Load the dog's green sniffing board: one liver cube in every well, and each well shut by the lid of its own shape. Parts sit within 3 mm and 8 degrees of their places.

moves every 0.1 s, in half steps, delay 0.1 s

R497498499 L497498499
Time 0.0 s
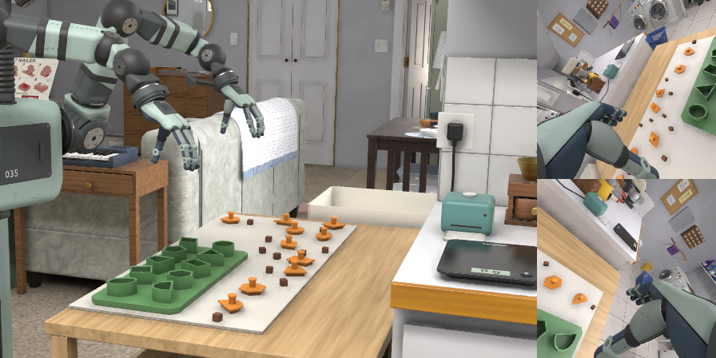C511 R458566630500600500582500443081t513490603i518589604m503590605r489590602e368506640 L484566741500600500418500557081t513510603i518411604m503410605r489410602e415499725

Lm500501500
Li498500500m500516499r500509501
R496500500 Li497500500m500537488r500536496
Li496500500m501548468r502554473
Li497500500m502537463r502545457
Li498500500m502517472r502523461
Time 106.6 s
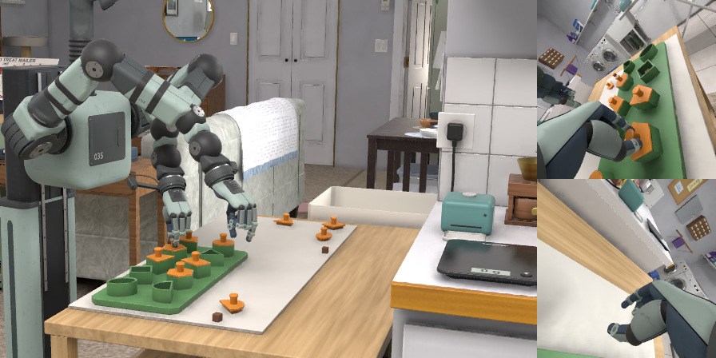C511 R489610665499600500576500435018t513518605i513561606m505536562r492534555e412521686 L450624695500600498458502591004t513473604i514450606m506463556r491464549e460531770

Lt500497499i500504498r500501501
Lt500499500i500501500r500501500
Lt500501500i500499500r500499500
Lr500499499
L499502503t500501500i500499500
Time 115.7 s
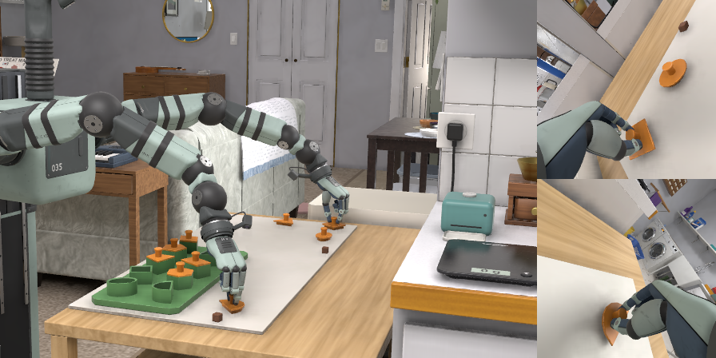C511 R487631625500600500544500410004t513526605i513549606m505536562r492534555e417547653 L548633792499600501415499553005t513473605i513449605m506463562r491466555e461558803

R487470501500488500500i501490497m500500497 L468454463500502500500t501489497m500500497r500500498
R483472500500476500500t500507498i501493498m500500497r500500498 L447448439498504501500m500500497r500500498
R480474499502462499500i501494499r500500498 L430450418498508501500r500500498e466466538
R479476502502450499500t501506499m500500497r500500498 L421458407500510500500m500500497r500500498e468474533
R477478503502444499500i501493498r500501498 L417464402500512500500e475480523
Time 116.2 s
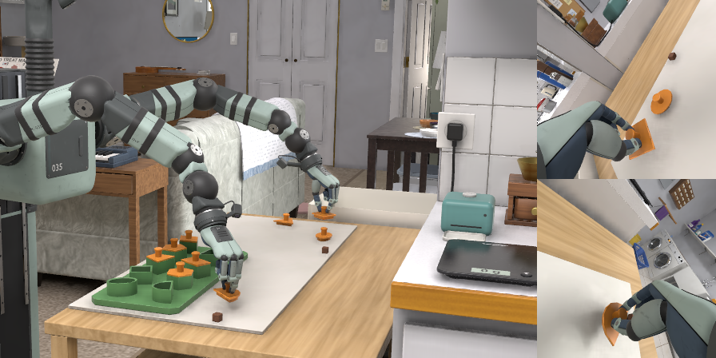C511 R485625625499600500559501419004t512527604i513549606m505537558r492534551e412537649 L538622780499600500417499555003t513472604i514450605m506463558r491466552e454548810

R475482502502442499500 L415468398500512500500m500500498r500500498
R475482502502444499500t501507498 L416474400498512501500m500500498
R475484502502444499500i501494498 L416476400498512501500
R473484502502444499500 L415478398500512500500m500500498r500499498
R473486502502444499500 L417480398500510500500
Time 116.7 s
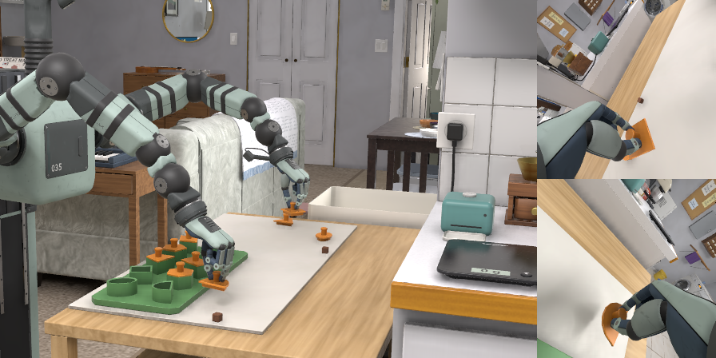C511 R479620626500600501592501460004t513526605i513549606m505537556r492535549e401527637 L516615754500600500423500564003t513472604i514450605m506463555r491466550e449543814

R473486502502444499500 L415484398498510501500
R473488502502442499500 L415486398498512501500e520468453
R471488503501442497500 L415486398500512500500m500499499r500499499e522464442
R470490501501444497500 L415488398500512500500e523460428
R470490501502444499500 L415490398500512500500e520458416
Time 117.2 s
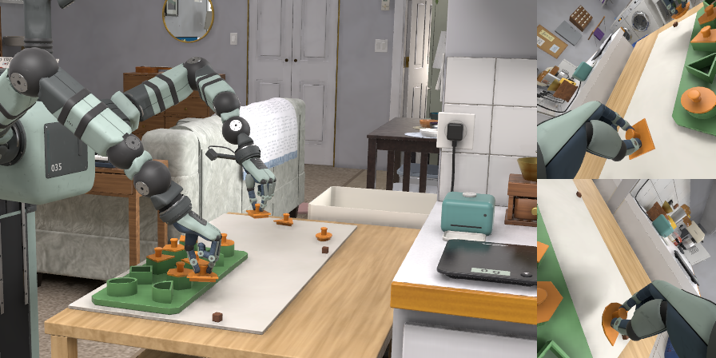C511 R472617627500600501599500512004t513527604i513549606m505537556r492535549e391525627 L494611726500600499430501571003t513472604i514450605m506462553r491465548e452533803

R471492503500444500500 L415490398498510501500e518460406
R471492503500444500500 L415492398498510501500
R471492503502442499500 L415496398500512500500
R469494504502442499500 L414498399499512498500
R469496504501444497500 L414500399497512499500
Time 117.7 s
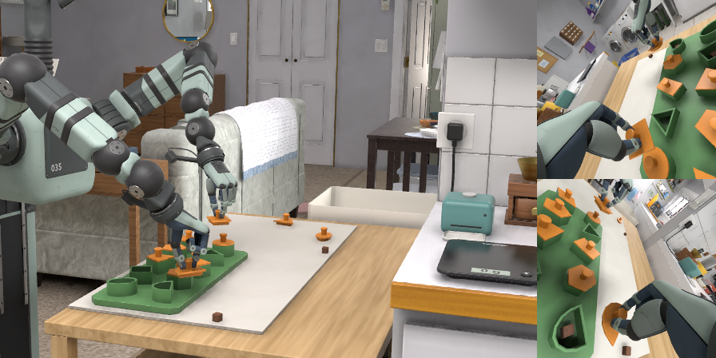C511 R465615627500600502580499560004t513527604i513549606m505537556r492535549e389528623 L472609699500600499438501578003t513472604i514450605m506462553r491464547e456522778

R470498506501444497500 L416502400498510501500e485490383
R472500505500444500500 L416506400500510500500e479500381
R472502505500444500500 L418512400499512498500
R472504505500444500500 L419518403497512499500
R474510504501444497500 L426528414498510501500
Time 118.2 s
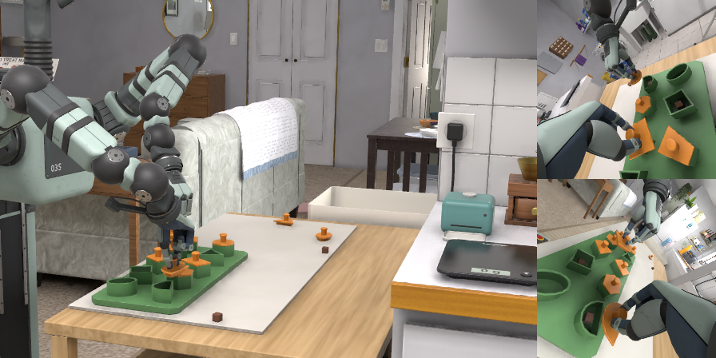C511 R457615628500600502538498592004t513527604i513549606m505537556r492535549e391533621 L450610671501600498446502584003t513472604i514450605m506462553r491464547e450519746

R476514505501444497500 L438536428498510501500
R485520506500454500500 L462540455497510499500
R493522505500468500500 L484536481
R498514505500484500500 L494520496500502500500
R498504505 L498506501500502500500
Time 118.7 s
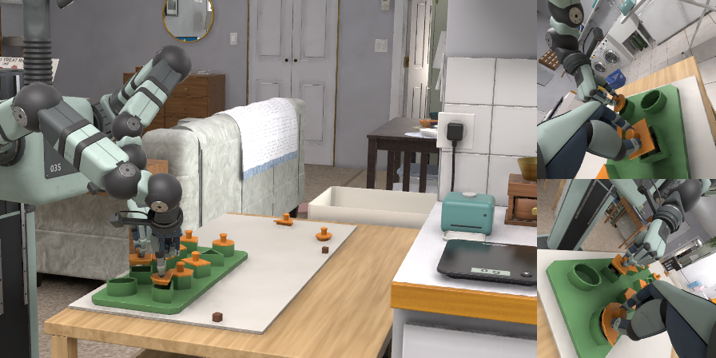C511 R453619628500600503495497600004t513527604i513549606m505537556r492535549e397541622 L437620655501600497453503588003t513472604i514450605m506462553r491464547e444526727

hold
hold
hold
hold
L500500504
L500500506t502489497
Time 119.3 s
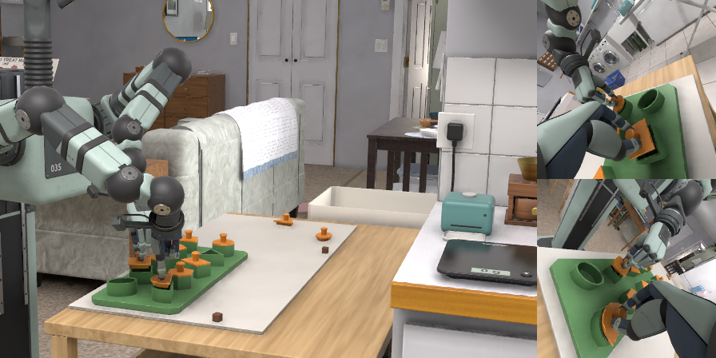C511 R453620629500600503493497600004t513527604i513549606m505537556r492535549e397542622 L437621654501600497454503589003t513472604i514450605m506462553r491464547e445526726

hold
hold
hold
R500498504 L502500504499504498500
R500498506498500501500 L502502506501506497500
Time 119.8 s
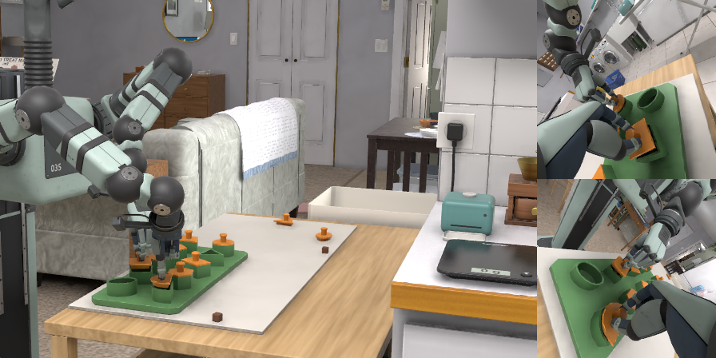C511 R453620629500600503493497600004t513527604i513549606m505537556r492535549e397542622 L437621655501600497454503589003t513472604i514450605m506462553r491464547e445526726

hold
R500500504 L499502503500502500500
R499504503 L498504501
R498508501 L499508503
R499510503 L499510503
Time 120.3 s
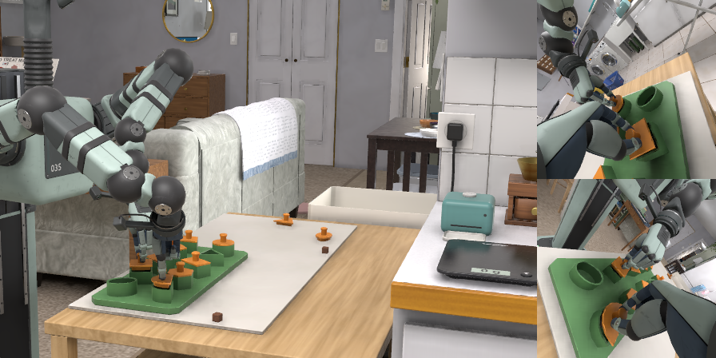C511 R453621629500600503493497600004t513527604i513549606m505537556r492535549e398542622 L437622655502600498457503590003t513472604i514450605m506462553r491464547e445527726

R499508503 L499510503
R499506503
hold
hold
hold
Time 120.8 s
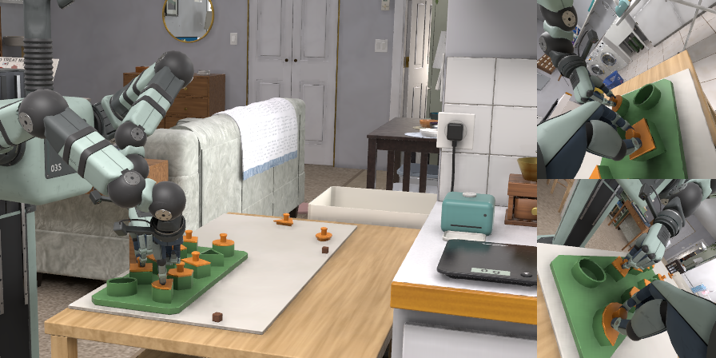C511 R453623629500600503493497600004t513527604i513549606m505537556r492535549e398544622 L437624655502600498457503590003t513472604i514450605m506462553r491464547e446528726

hold
hold
R497496503
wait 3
R499500503t501503499i501496499 L499500503t501495498i501505498
Rt500499500i500499500 L499502503t499500500i500501500
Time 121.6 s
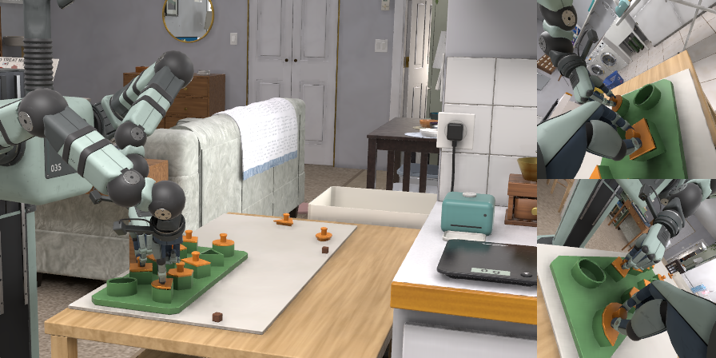C511 R453623629500600503493497600004t513527604i513549606m505537556r492535549e398543622 L437624655502600498457503590003t513472604i514450605m506462553r491464547e446528726

R497500503i500501500 Lt500501500i500499500
hold
Rt500499500i500501500 Lt500501500i500499500
Ri500502500 L499498503i500499500
R499490503t500495500i499506500 L499492503t501505500i500495500
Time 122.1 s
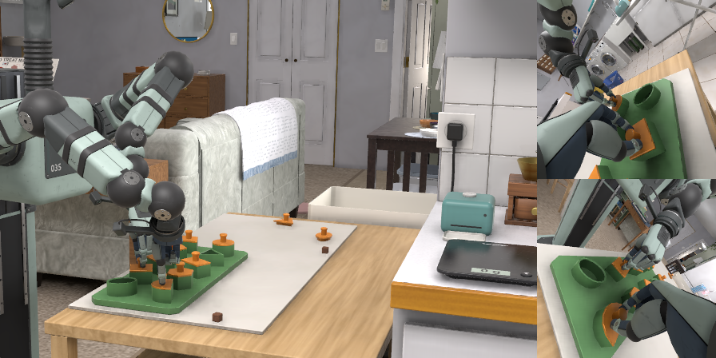C511 R453623629500600503493497600006t513525604i513551606m505537556r492535549e398543622 L437624655502600498457503590006t513474605i513448605m506462553r491464547e446528726

R499482503t500492500i499509499m500499503r500499503 L499480503t500506500i499493500m500499503r500501504
R499470503t500494500m500500504r500499504 L500460504m500502506
R501462502500502500500t500497500i500504499m500500504r500499505 L506446509m499501505r500501504
R507462497500514500500t500501500m500501504 L536446531500494500500m499500505r500501504e517474552
R515470489500528500500m500500502 L570454556500488500500m500500504r500501504
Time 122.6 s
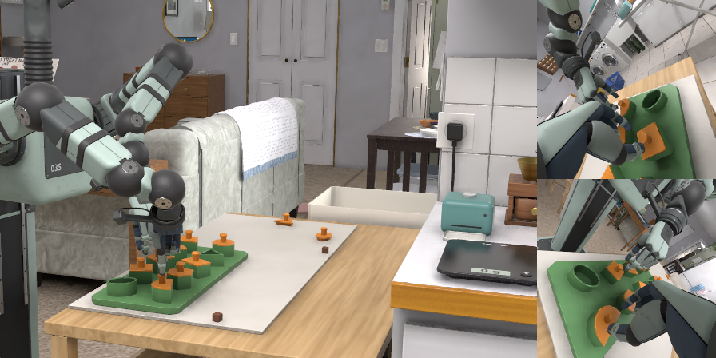C511 R453616629500600503495497600017t513518605i513559605m505536559r492534554e397541622 L439616656502600498457503590015t513480605i513441605m505463558r491465551e445524729

R524480484500546500500m500500502r500500501 L594468572500482500500m500501503
R531488481500558500500 L607480582501478502500m500501503r500500502
R530494479500564500500m500500501 L610490585501476502500
R528500480501566502500 L610494585500474500500
R528504478500566500500 L612498584500472500500e527518577
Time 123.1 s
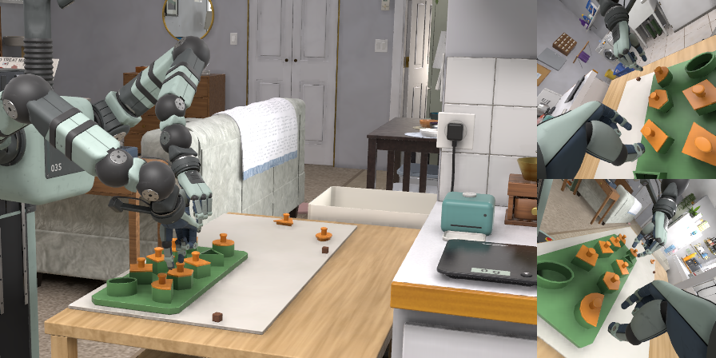C511 R461613624500600503542497591016t513520605i513559605m505536562r492534555e392537620 L466610676501600498440502580015t513480605i513441605m505464562r491466555e453520751

R530506477498564501500 L611502582500474500500e525524572
R530508479498564501500e490492497 L611506582501474502500e520526565
R529510482498564501500 L612508584501474502500
R528510480498564501500 L609512583500474500500
R528512478498564501500 L609514583500474500500
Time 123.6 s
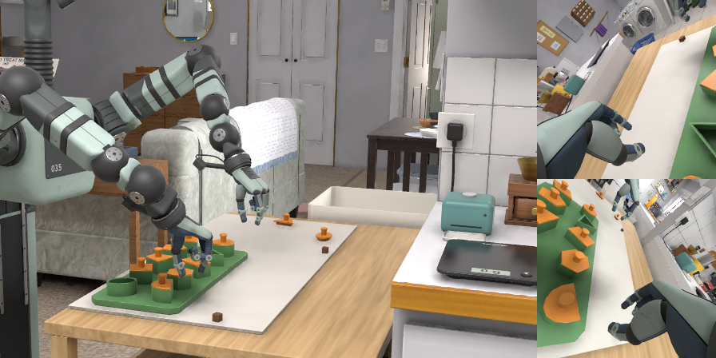C511 R469616617501600502586498551016t513520605i513559605m505536562r492534555e388533619 L496611698501600499423501563015t513480605i513441605m505464562r491466555e459525771

R527516481498564501500 L609518581502474499500
R527518481498566501500 L609522583502474499500
R525520481498566501500 L606528580500474500500
R523522482498564501500 L603534579500474500500e524548501
R521524483498564501500 L589544565502474499500e524552490
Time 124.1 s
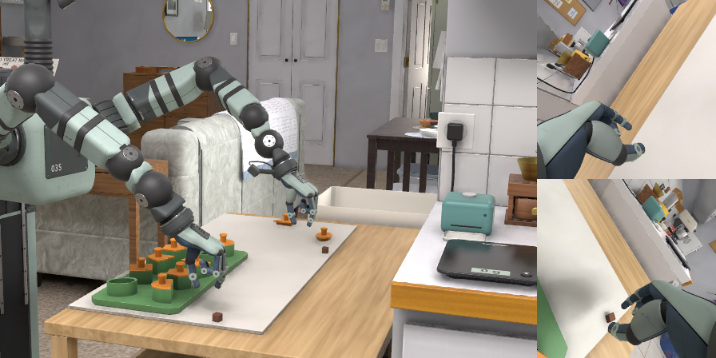C511 R476621612500600501600500492016t513520605i513559605m505536562r492534555e392532623 L525618720500600500410500543015t513480605i513441605m505464562r491466555e462533778

R520526485498562501500 L571552551502474499500
R513532490498552501500 L540550529500480500500
R506532493497536499500 L513542510500486500500
R500520496497520499500 L499522503499492498500
L496504500
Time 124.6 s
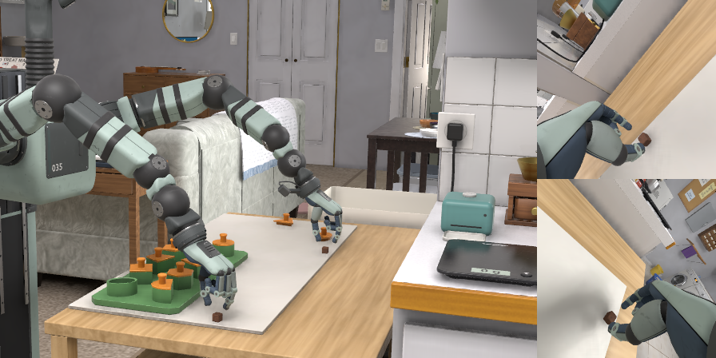C511 R481629609500600500586500449016t513520605i513559605m505536562r492534555e402537630 L538631729499600501403499526015t513480605i513441605m505464562r491466555e467544775

hold
hold
hold
hold
R497500499 L497498497
R497500497 L494498496
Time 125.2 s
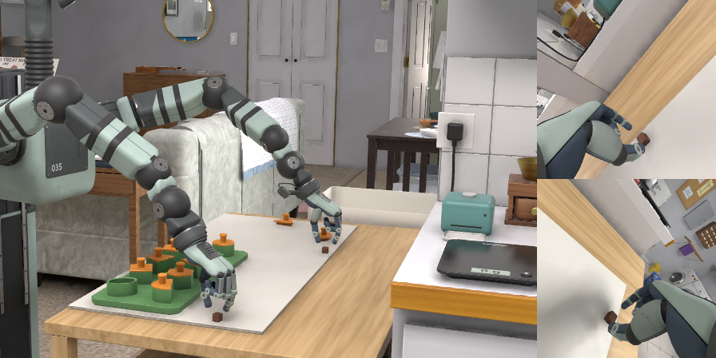C511 R481629609500600499586500448016t513520605i513559605m505536562r492534555e403538630 L538631729500600500403500525015t513480605i513441605m505464562r491466555e467545775

L495498498
hold
hold
R498506501502500499500t500504500i500497500 L498506501502498499500t500496500i500504500
R498516501t500505500i500496500 L498514501t500495500i500505500
R498518501t500505500i500496500 L498518501t500495500i500505500
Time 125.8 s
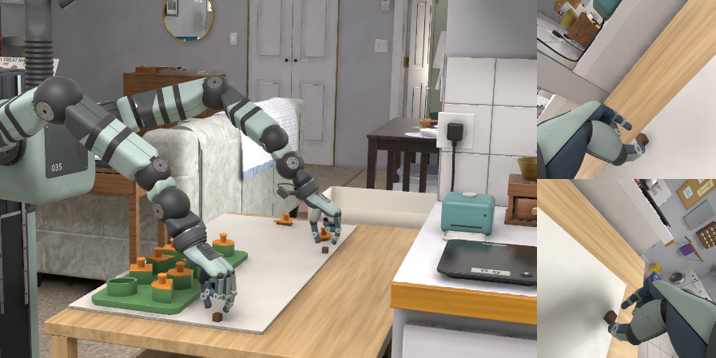C511 R481630608500600500586500448015t513520605i513559605m505536562r492534555e403539630 L538631729500600501403500525014t513480605i513441605m505464562r491466555e467545774

R498514501t500505500i500496500 L498516501t499495500i500506500
R498508501t500504500i500496500 L498508501500500500500t500495500i501505500
Rt500504500i500496500 Li501506500
Rt500505500i500496500 Lt500499500i500503500
Rt500501500i500498500 L496496500t500495498i500505498m500500499
